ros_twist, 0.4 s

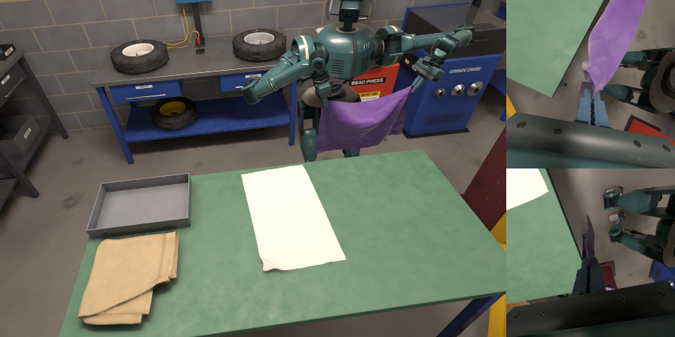R 310 -176 1074, 2 25 -97, -100 4 -1, 2. L 319 216 1097, 0 -41 -91, -97 -22 10, 3. Base. Camera 1434 -639 1823, -72 8 -69, 16 99 -5

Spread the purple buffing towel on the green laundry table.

right_twist: {linear: {x: 0.001, y: -0.007, z: 0.023}, angular: {x: -0.08, y: 0.01, z: 0.01}}
right_gripper: {position: 0.005}
left_twist: {linear: {x: 0.002, y: 0.001, z: -0.013}, angular: {x: -0.03, y: -0.09, z: -0.21}}
left_gripper: {position: 0.001}
cmd_vel: {linear: {x: 0.000, y: 0.000}, angular: {z: 0.000}}
